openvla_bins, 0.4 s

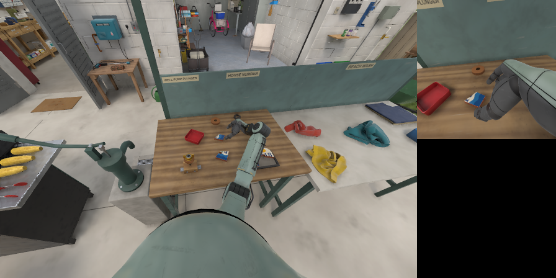R 130 -46 919, -62 42 66, 20 -73 66, 51, tips 20 8 149, 20 104 150, 8 53 89, -13 48 80. Base. Camera 739, 0 -67 -74

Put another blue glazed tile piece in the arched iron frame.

100 131 155 129 131 149 114 128 128 128 128 128 128 128 128 128 128 128 128 128 128 128
